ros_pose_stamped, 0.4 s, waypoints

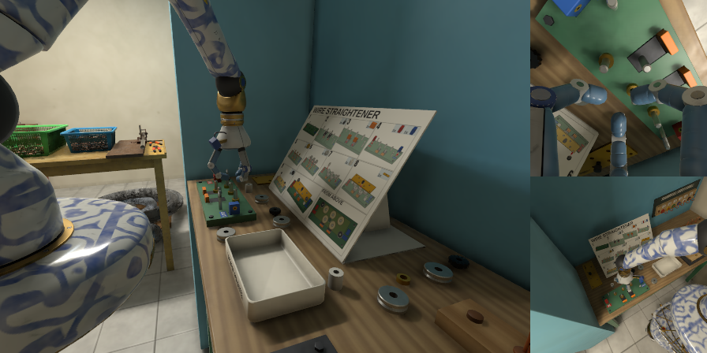R 424 292 70, 1 0 -100, -34 94 0, 29, tips 0 -23 133, 20 11 132, -19 11 133. Base. Camera 281 -360 280, 32 90 -29, 94 -33 1
pose: {position: {x: 0.4238, y: 0.2917, z: 0.0697}, orientation: {x: -0.170, y: 0.985, z: 0.001, w: 0.006}}
gripper: {position: 0.0292}
thumb: {thumb_x: 0.0000, thumb_y: -0.0227, thumb_z: 0.1328}
index: {index_x: 0.0196, index_y: 0.0113, index_z: 0.1323}
middle: {middle_x: -0.0195, middle_y: 0.0112, middle_z: 0.1325}
base: {forward: 0.0000, left: 0.0000, turn_left: 0.000}

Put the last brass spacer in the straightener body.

pose: {position: {x: 0.4562, y: 0.1359, z: 0.0746}, orientation: {x: -0.129, y: 0.992, z: -0.001, w: 0.005}}
gripper: {position: 0.0294}
thumb: {thumb_x: 0.0000, thumb_y: -0.0229, thumb_z: 0.1329}
index: {index_x: 0.0199, index_y: 0.0114, index_z: 0.1323}
middle: {middle_x: -0.0191, middle_y: 0.0109, middle_z: 0.1324}
base: {forward: 0.0000, left: -0.0001, turn_left: 0.000}
